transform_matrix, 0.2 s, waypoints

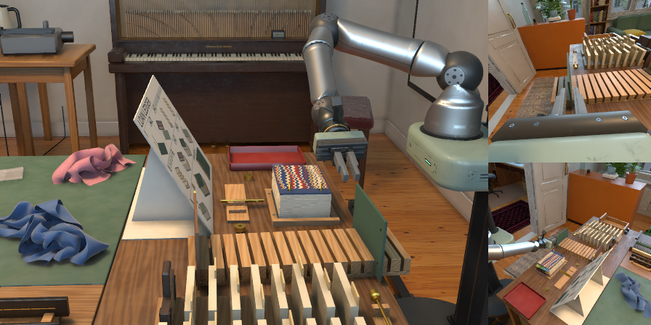R 401 346 133, -6 94 -34, 100 5 -2, 13. Base. Camera 689 1434 575, -5 -93 -35, -100 6 1
matrix: 0.002 0.998 -0.056 0.401 0.342 0.052 0.938 0.346 0.940 -0.021 -0.342 0.133; gripper: 0.013
base: 0.000 0.000 0.000

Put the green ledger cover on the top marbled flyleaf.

matrix: -0.016 0.999 -0.049 0.399 0.338 0.052 0.940 0.350 0.941 -0.001 -0.338 0.132
base: 0.000 0.001 0.000
